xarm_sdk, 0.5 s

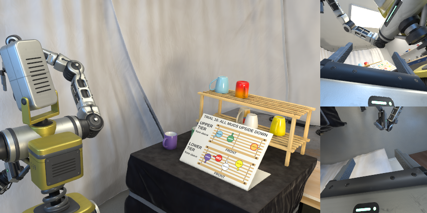R 401 -46 424, 0 0 -100, 0 100 0, 110. L 275 -4 118, -48 -48 74, -87 15 -47, 110. Base. Camera -1111 465 784, 69 -66 -29, -68 -73 3
right.set_servo_cartesian([401.1, -45.7, 423.8, 180.0, 0.1, 180.0])
right.set_gripper_position(850)
left.set_servo_cartesian([274.8, -4.4, 118.0, -32.6, -29.0, 97.5])
left.set_gripper_position(850)
base.move(0.0, 0.0, 0.0)

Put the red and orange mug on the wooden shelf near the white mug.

right.set_servo_cartesian([401.1, -46.5, 423.4, 180.0, 0.0, 180.0])
left.set_servo_cartesian([275.0, -5.1, 118.2, -32.6, -29.1, 97.5])
base.move(132.5, -17.3, -14.9)
